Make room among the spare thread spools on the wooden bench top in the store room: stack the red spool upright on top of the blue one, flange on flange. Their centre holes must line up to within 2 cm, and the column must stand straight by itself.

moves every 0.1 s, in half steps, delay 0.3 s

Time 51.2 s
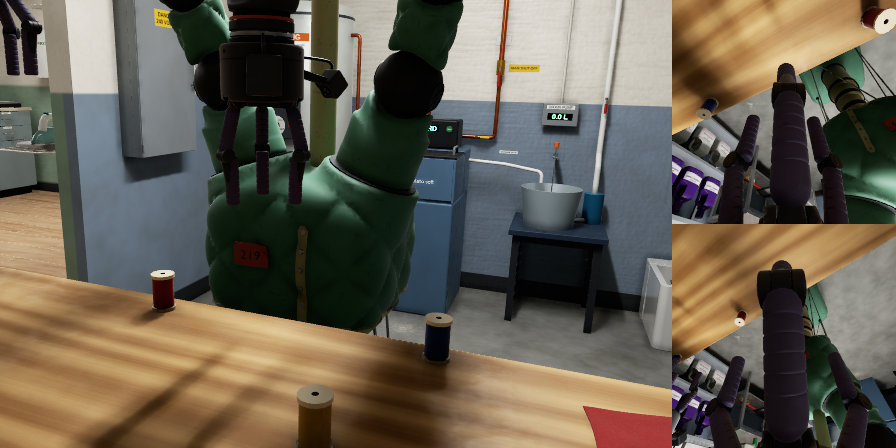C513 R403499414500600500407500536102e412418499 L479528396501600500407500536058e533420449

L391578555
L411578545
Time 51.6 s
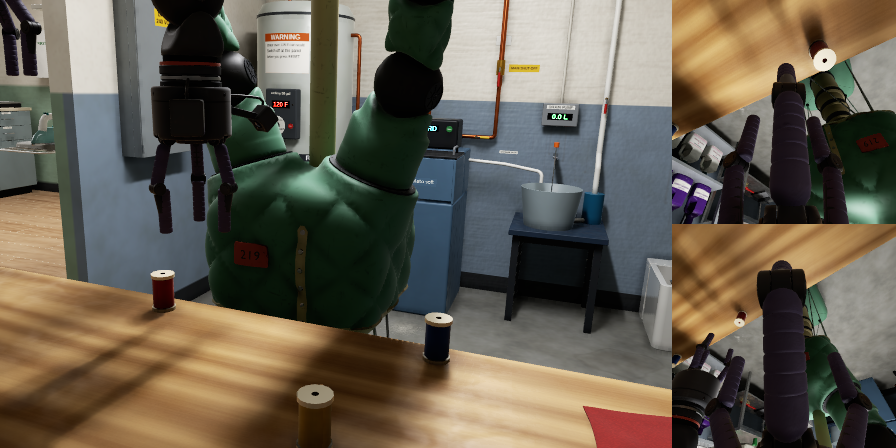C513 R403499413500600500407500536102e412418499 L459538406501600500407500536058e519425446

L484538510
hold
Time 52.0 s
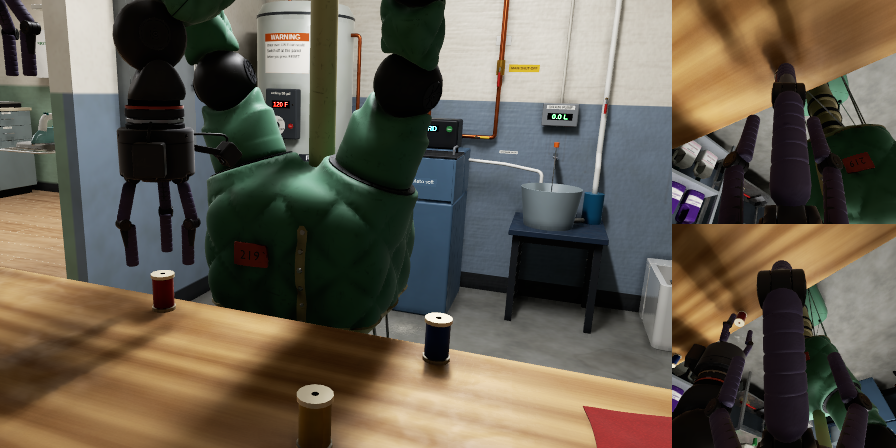C513 R403499413500600500407500536102e412418499 L449549411500600500407500536058e508431443

hold
hold
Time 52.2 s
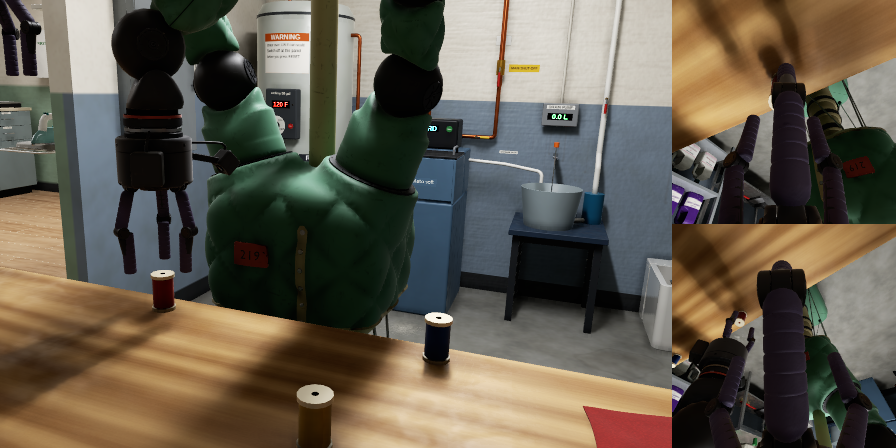C513 R403499413500600500407500536102e412418499 L448551411500600500407500536058e506432442

hold
hold
R504494502 L504494502
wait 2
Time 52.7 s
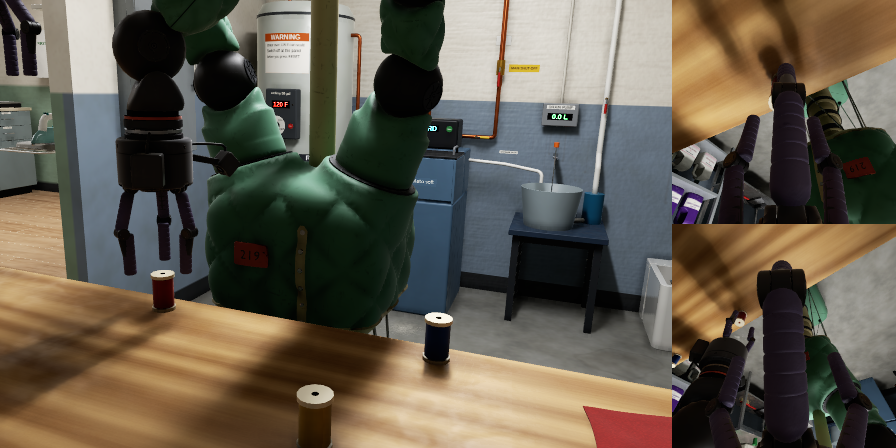C513 R403499414500600500407500536102e412418499 L448551411500600500407500536058e506432442

hold
hold
L502510500
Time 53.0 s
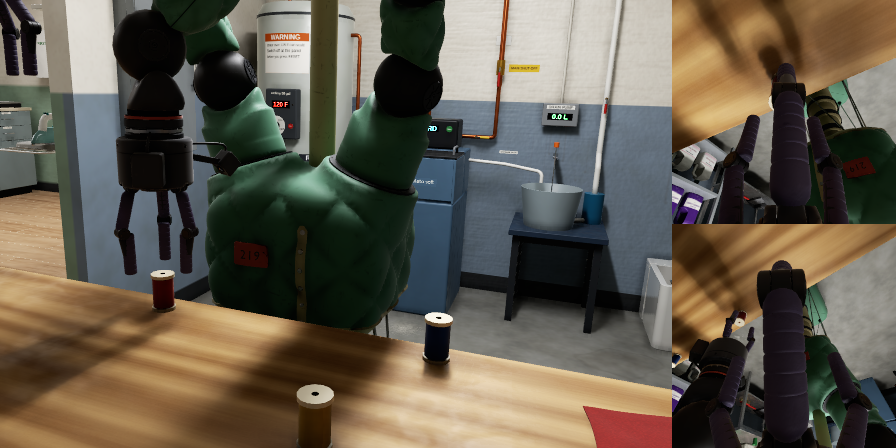C513 R403499414500600500407500536102e412418499 L449551411500600500407500536058e507432442

L504524500
L504542500
L504550500500500500463
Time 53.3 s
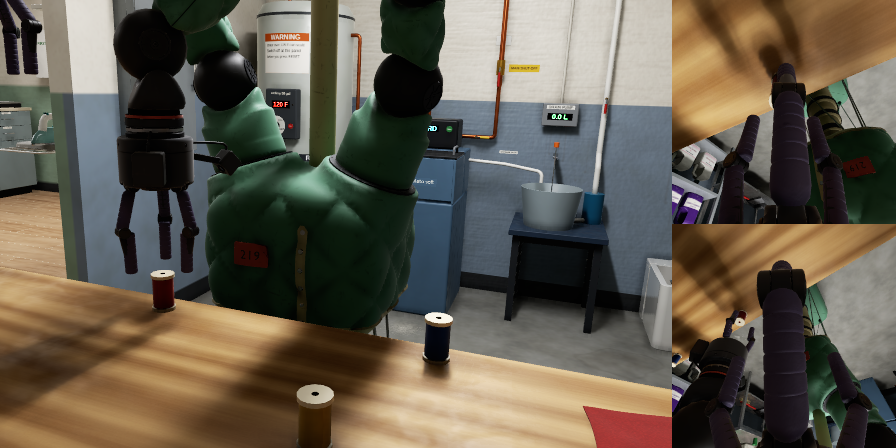C513 R403499414500600500407500536102e412418499 L449551411500600500407500536058e507432442

L502546502
L502534502
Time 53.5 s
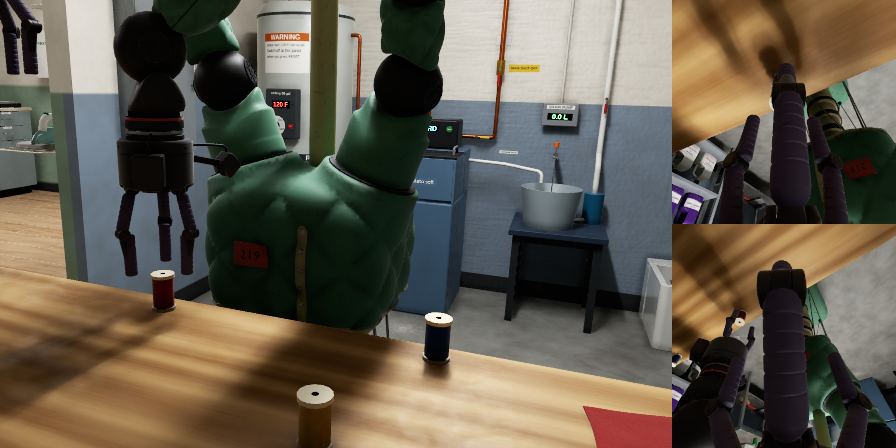C513 R403499414500600500407500536102e412418499 L449552411500600500407500536058e506432442

L502520502
hold
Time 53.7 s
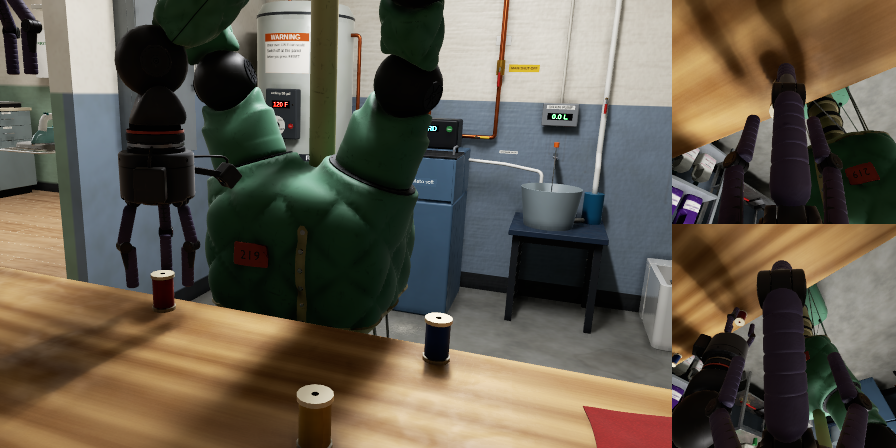C513 R403499414500600500407500536102e412418499 L449556410500600500407500536058e505435440

hold
hold
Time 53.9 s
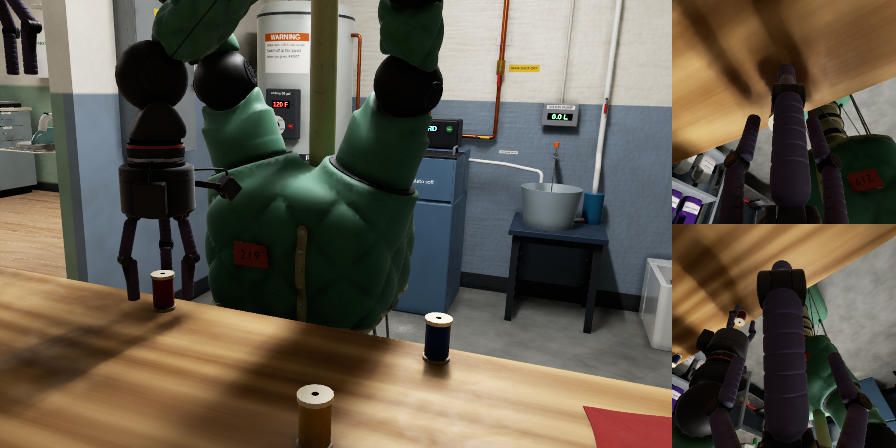C513 R403499413500600500407500536102e412418499 L449560410500600500407500536052e504436439

hold
L502498500498500500495
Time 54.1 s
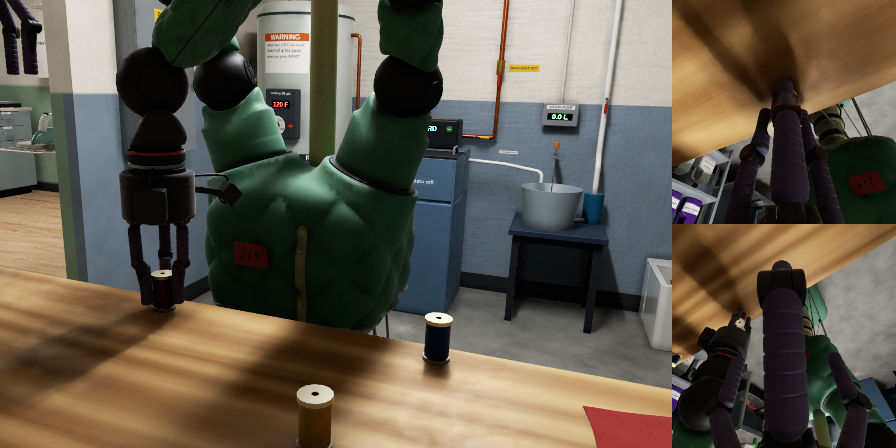C513 R403499414500600500407500536102e412418499 L449561411500600500407500536026e504437438

R502496502
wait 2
L502498502500500500500
